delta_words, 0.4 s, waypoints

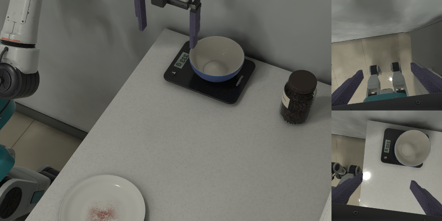R -20 954 967, 0 100 0, 89 0 -46, 128. L -399 983 1212, 0 100 0, 89 0 -46, 128. Camera 1177, -2 79 61, 100 3 0

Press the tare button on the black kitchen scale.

R right 2 down 30 away 9 tipaway 8 ccw 4 tipright 3 close 57 L right 0
